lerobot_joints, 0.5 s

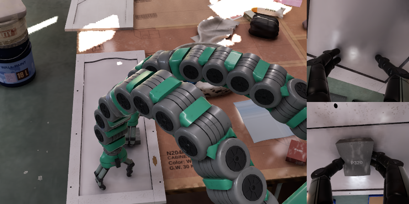R joints -20 21 -1 12 6 20 -125, 745 86 29, 8 11 -99, -81 58 0, 52, tips 0 -36 146, 12 33 147, -12 33 147. L joints 0 14 4 24 -9 14 79, 615 244 26, 0 1 -100, -23 -97 -1, 84, tips 0 51 146, 12 -50 147, -12 -50 147. Camera -192 755 1196, 58 -49 -66, -65 -76 -1
{"right_j1.pos": -19.9, "right_j2.pos": 21.3, "right_j3.pos": -1.3, "right_j4.pos": 12.0, "right_j5.pos": 6.0, "right_j6.pos": 20.4, "right_j7.pos": -125.0, "right_grip.pos": 41, "right_thumb_x.pos": 0.0, "right_thumb_y.pos": -36.3, "right_thumb_z.pos": 145.9, "right_index_x.pos": 11.5, "right_index_y.pos": 32.7, "right_index_z.pos": 146.9, "right_middle_x.pos": -11.5, "right_middle_y.pos": 33.3, "right_middle_z.pos": 147.0, "left_j1.pos": -0.1, "left_j2.pos": 13.9, "left_j3.pos": 3.7, "left_j4.pos": 24.2, "left_j5.pos": -8.9, "left_j6.pos": 13.8, "left_j7.pos": 78.6, "left_grip.pos": 66, "left_thumb_x.pos": 0.0, "left_thumb_y.pos": 51.0, "left_thumb_z.pos": 145.7, "left_index_x.pos": 11.5, "left_index_y.pos": -50.0, "left_index_z.pos": 146.6, "left_middle_x.pos": -11.5, "left_middle_y.pos": -49.9, "left_middle_z.pos": 146.7}

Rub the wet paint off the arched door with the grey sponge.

{"right_j1.pos": -18.1, "right_j2.pos": 21.7, "right_j3.pos": -0.3, "right_j4.pos": 11.4, "right_j5.pos": 5.5, "right_j6.pos": 21.0, "right_j7.pos": -128.2, "right_grip.pos": 30, "right_thumb_x.pos": 0.0, "right_thumb_y.pos": -32.6, "right_thumb_z.pos": 145.4, "right_index_x.pos": 11.5, "right_index_y.pos": 31.7, "right_index_z.pos": 146.9, "right_middle_x.pos": -11.5, "right_middle_y.pos": 30.2, "right_middle_z.pos": 146.4, "left_j1.pos": -0.1, "left_j2.pos": 14.1, "left_j3.pos": 4.1, "left_j4.pos": 24.2, "left_j5.pos": -8.9, "left_j6.pos": 13.7, "left_j7.pos": 78.2, "left_grip.pos": 67, "left_thumb_x.pos": 0.0, "left_thumb_y.pos": 51.0, "left_thumb_z.pos": 145.9, "left_index_x.pos": 11.5, "left_index_y.pos": -50.9, "left_index_z.pos": 146.5, "left_middle_x.pos": -11.5, "left_middle_y.pos": -50.8, "left_middle_z.pos": 146.8}
